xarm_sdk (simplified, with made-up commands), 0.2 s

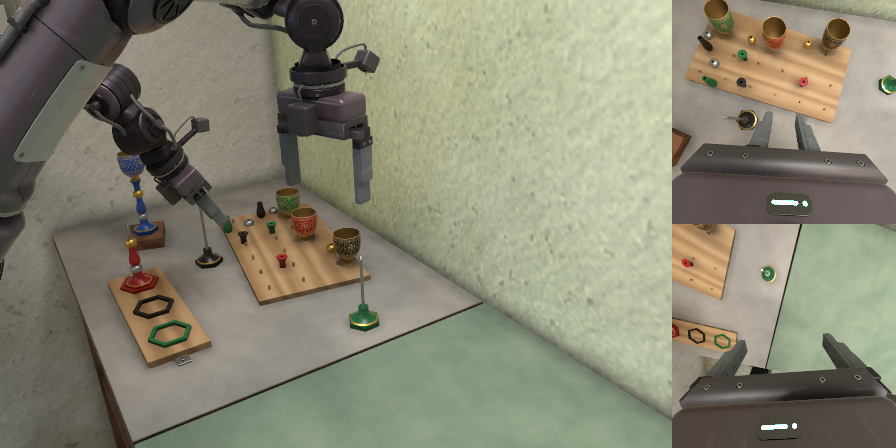R 527 -264 1111, 0 0 -100, 0 -100 0, 110. L 601 85 956, 49 -15 -86, -29 -96 0, 32. Base. Camera -42 -788 1406, 68 61 -42, 65 -76 -6
right.set_servo_cartesian([526.8, -263.5, 1111.2, 179.9, 0.1, 0.0])
right.set_gripper_position(850)
left.set_servo_cartesian([601.0, 84.9, 955.8, -179.9, -30.7, -17.1])
left.set_gripper_position(250)
base.move(0.0, 0.0, 0.0)

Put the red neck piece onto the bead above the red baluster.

right.set_servo_cartesian([526.8, -263.5, 1111.2, 180.0, 0.2, 0.0])
left.set_servo_cartesian([641.4, 49.7, 943.9, -179.7, -31.1, -18.3])
base.move(-0.1, 0.2, 0.0)
